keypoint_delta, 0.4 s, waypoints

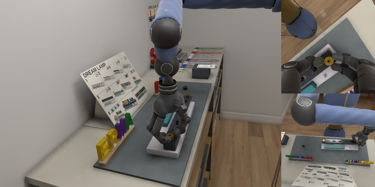R 65 455 658, 1 100 -1, -90 0 -43, 18, tips 0 -22 159, 15 19 160, -15 18 160. Base. Camera 1392, -3 39 92, 100 9 0

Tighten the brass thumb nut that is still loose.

R499500501480500525517499473t500497499i500504500m500505500
